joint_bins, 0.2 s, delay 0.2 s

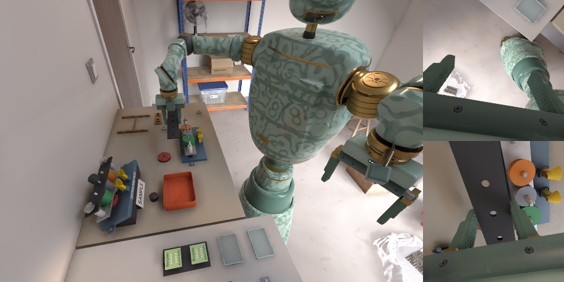R joints 94 57 -96 111 119 -102 -161, 432 -274 1033, -1 -1 -100, -92 40 0, 48. L joints 72 87 -44 130 159 -140 99, 302 380 1176, 0 0 -100, 0 -100 0, 110. Torso joints 400. Base. Camera 695 433 1528, -43 -65 -63, -84 54 2

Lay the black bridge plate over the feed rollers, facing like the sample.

125 129 129 129 125 131 125 87 128 128 128 128 128 128 129 255 128 128 128 128
